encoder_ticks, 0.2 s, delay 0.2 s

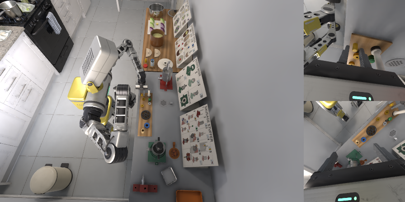R joints 121 40 -75 124 -50 103 -58, 260 -119 380, 0 1 -100, 50 87 1, 110. L joints 75 69 -109 125 78 -50 -34, 310 200 34, 1 -34 -94, 100 1 0, 30. Torso joints 471. Base. Camera 396 -484 1161, 1 48 -88, 100 4 3
3421,2502,1193,3459,1477,3217,1388,110,2906,2837,813,3473,2931,1479,1660,30,471,0,0,2048

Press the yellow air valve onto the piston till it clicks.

3421,2502,1193,3459,1477,3217,1388,110,2906,2837,813,3473,2931,1479,1660,0,471,0,0,2048
